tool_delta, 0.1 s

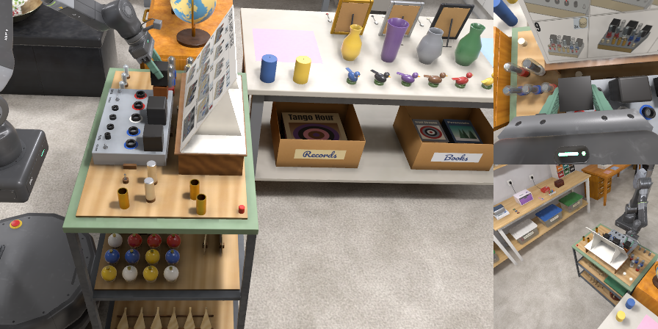R -226 897 1408, 50 87 2, 5 0 -100, 56. Base. Camera 1068, 5 68 73, 100 -7 0

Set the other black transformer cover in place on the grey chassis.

R494500509500500500486 B500500500
